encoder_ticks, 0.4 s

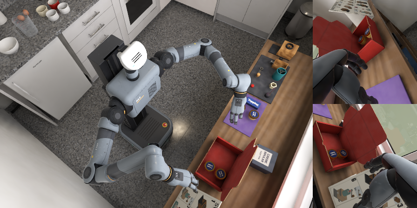R joints 43 76 -10 122 80 -88 13, 544 -264 250, 12 -17 -98, 84 54 1, 96, tips 17 -13 122, 29 106 123, 6 107 125, -18 107 121. L joints 36 73 -23 113 93 -62 -37, 592 233 107, 30 3 -95, -31 95 -6, 69, tips 16 -4 124, 27 -90 125, 6 -90 125, -13 -40 67. Torso joints 534. Base. Camera 536 -339 1175, -31 30 -90, 79 61 -6
2542,2909,1939,3441,2957,1052,2192,96,17,-13,122,29,106,123,6,107,125,-18,107,121,2459,2875,1788,3336,3101,1338,1624,69,16,-4,124,27,-90,125,6,-90,125,-13,-40,67,534,0,0,2048

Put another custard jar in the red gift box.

2542,2910,1939,3441,2956,1052,2192,96,17,-13,122,29,106,124,6,107,125,-18,107,121,2344,2942,1884,3274,3197,1341,1494,69,17,-3,124,28,-89,125,6,-89,125,-13,-40,66,534,0,0,2048
